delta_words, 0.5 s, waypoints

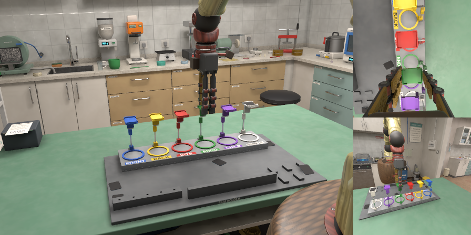R 85 306 971, -1 100 3, -27 -3 96, 47. Base. Camera 483, -1 34 94, 100 3 0

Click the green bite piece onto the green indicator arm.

R right 2 down 7 near 7 tipaway 3 tipleft 1 open 15 B500500500
